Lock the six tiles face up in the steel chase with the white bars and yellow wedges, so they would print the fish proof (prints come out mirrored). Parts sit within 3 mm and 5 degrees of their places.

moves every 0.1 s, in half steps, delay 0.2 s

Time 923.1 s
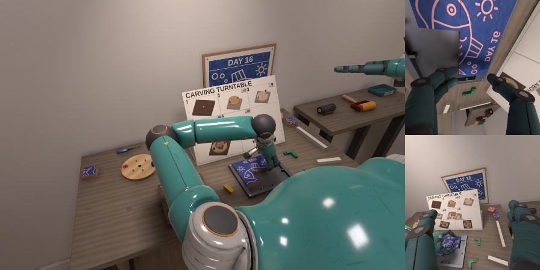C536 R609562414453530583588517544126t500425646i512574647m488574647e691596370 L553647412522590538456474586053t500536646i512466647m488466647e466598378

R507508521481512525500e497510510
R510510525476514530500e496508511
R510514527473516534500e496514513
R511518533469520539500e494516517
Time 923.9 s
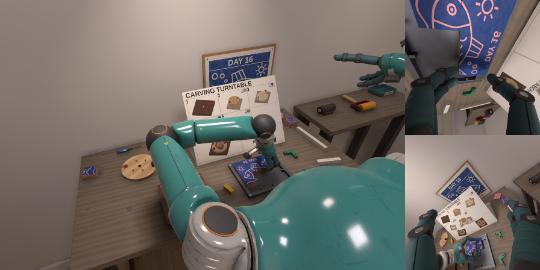C536 R613567425455539580576564512126t500425646i512574647m488574647e689601375 L553647412522590538456474586053t500536646i512466647m488466647e466598378

R506534544455532551500e486518526
R502538544453536551500e486516526
R499540547453538549500e486514526
R496542545452540547500e482516531
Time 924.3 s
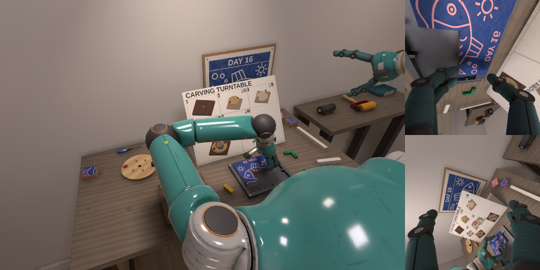C536 R615574434456548576546585473126t500425646i512574647m488574647e686605381 L553647412522590538456474586053t500536646i512466647m488466647e466597378

R494546543450542546500e481516533
R492546542452544543500e479514533
R488546540453546541500e478508531
R485546537455546537500e478508531
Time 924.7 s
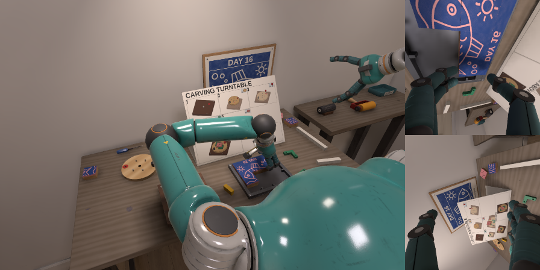C536 R615584444459559569501576435126t500425646i512574647m488574647e682608387 L553647412522590538456474586053t500536646i512466647m488466647e466597378

R485544535457546535500e476506532
R484542531460544530500e480506527
R484542529463544526500e478504528
R483540525465544523500e479502525
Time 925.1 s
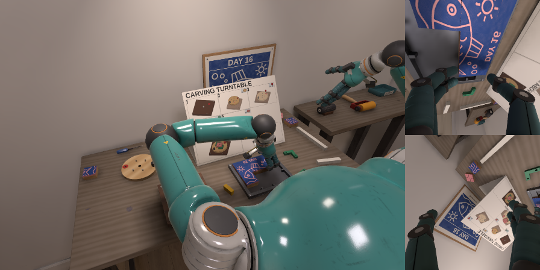C536 R612595452463570560458545421126t500425646i512574647m488574647e677610394 L553647412522590538456474586053t500536646i512466647m488466647e466597378

R483536523469542521500e477498526
R485532520472538516500e479500523
R488528516476534514500e481500521
R488526514479532511500e483498519
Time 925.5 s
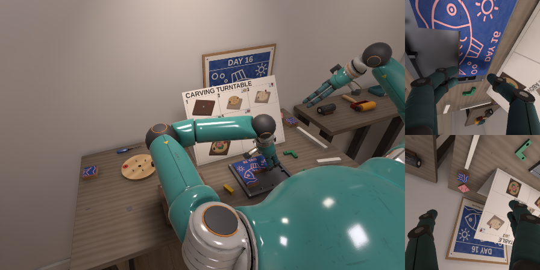C536 R609604457468579552428515432126t500425646i512574647m488574647e673610400 L553647412522590538456474586053t500536646i512466647m488466647e466597378

R490522512483528509500e484498516
R491516509487524506500
R495514507490518503500
R497510505494512503500
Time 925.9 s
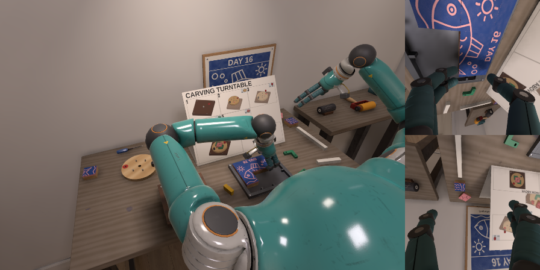C536 R606609460473584547413499451126t500425646i512574647m488574647e669610404 L553647412522590538456474586053t500536646i512466647m488466647e466597378

R496506503496508503500
R498502500
hold
hold
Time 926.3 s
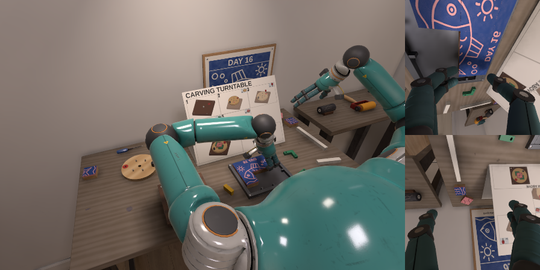C536 R605612461476586545408494461126t500425646i512574647m488574647e667610405 L553647412522590538456474586053t500536646i512466647m488466647e466597378

R503506510498500498500t500507500i500494500m500494500e504486497 L492494499
R505516521493500497500t500512500i500488500m500488500e507472495 L481486497500498498500
R506530538485498492500t500511500i500489500m500489500e497460507 L463478495499496494500
R506544554476498487500t500509499i500490499m500490499e472474528 L444472492497496490500
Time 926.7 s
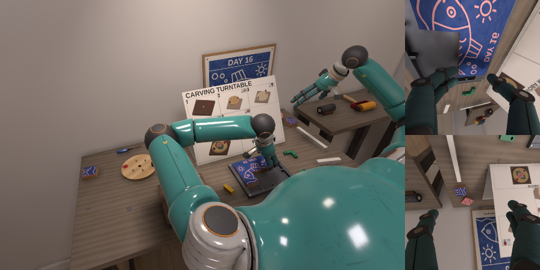C536 R606613463476587543408495461123t500430646i512570647m488570647e668609405 L552646412522590538456474586053t500536646i512466647m488466647e466596378

R504560572467500483500t500507500i500496500m500496500 L419464488496494486500
R496572581462500477500t500506500i500496500m500496500 L401454486496492486500
R485580577462500477500t500498500i500497500m500497500e399496567 L386458482494490489500
R477578566467500481500t500509502i500487501m500487501e403482555 L380458481497488490500
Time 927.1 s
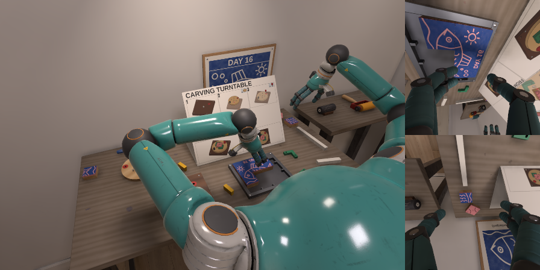C536 R608624475486596524408496462099t500442646i512558647m488558647e661604411 L538639409528588538450480584053t500536646i512466647m488466647e453594370

R479566550478500485500t500502500i500498500m500498500e421478540 L378462479497488494500
R483552535486498490500t500512500i500491500m500491500e441486525 L376466480500486498500
R491534520493500495500t500497498i500504499m500504499 L374472480502484502500
R495520509t500496499 L374478480503482508500
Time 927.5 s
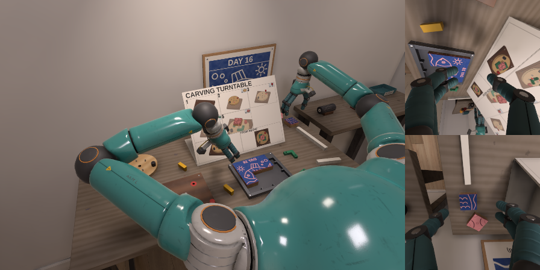C536 R604640487498600502408499462087t500447647i512551647m488551647e641601423 L512631405530587538442485580053t500536646i512466647m488466647e433591348

R498510502 L374484480503482510500
L376490480503482510500
L386498482503484510500
Ri500501500m500501500 L403504484503486508500
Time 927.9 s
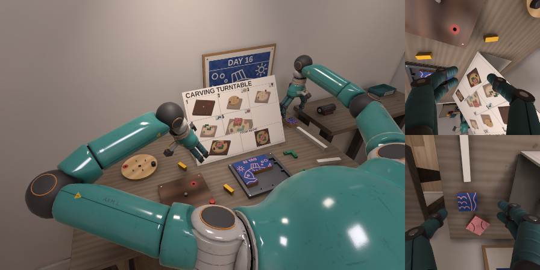C536 R603644489500600500408500462092t500444646i512554647m488554647e636602425 L484626401520587544433480571053t500536646i512466647m488466647e423586323

L424510489503490506500
L444512492503492504500
L469512494
L486510498
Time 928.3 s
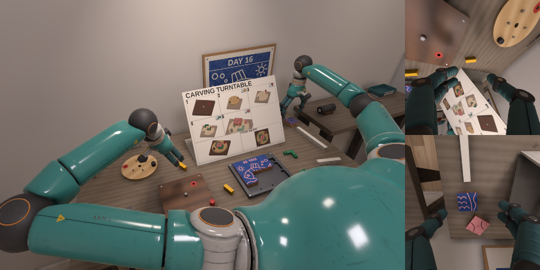C536 R603644489500600500408500462093t500444646i512555646m488555646e636602424 L465627397512587548428474564053t500536646i512466647m488466647e422582305

hold
hold
hold
R506514501t500509500i500491500m500491500
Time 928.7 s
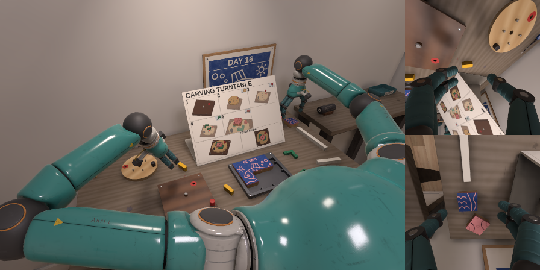C536 R603644489500600500408500462093t500444646i512555647m488555647e636602424 L461629397511587548427474563053t500536646i512466647m488466647e422581302

R510530503500502500500t500512500i500488500m500488500
R512538502t500511500i500488500m500488500
R510538503i500488500m500488500
R506534501t500504500i500488500m500488500
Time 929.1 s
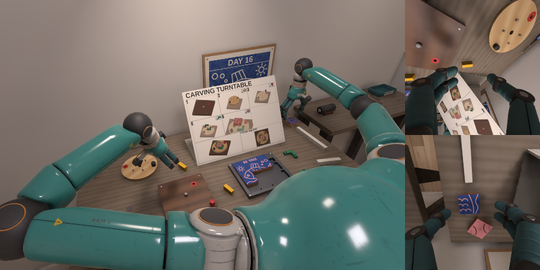C536 R605648489500600500407500463075t500453646i512546646m488546646e637603424 L462629397511587548427474563053t500536646i512466647m488466647e422581302

R502528502500502500500t500504500i500488500m500488500
R500520500t500507500i500495500m500495500
R500514500t500508500i500499500m500499500
Rt500509499i500493499m500493499
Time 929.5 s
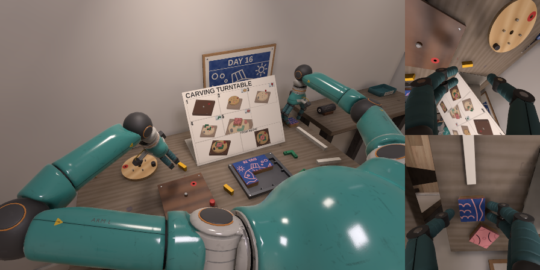C536 R606655489500600500407500463056t500459646i512532647m488532647e638606424 L462629397511587548427474563053t500536646i512466647m488466647e422581302

Rt500503500i500498500m500498500
Rt500505499i500496499m500496499
Rt500515497i500491498m500491498
Rt500523493i500484496m500484496
R500492500t500519495i500486497m500486497
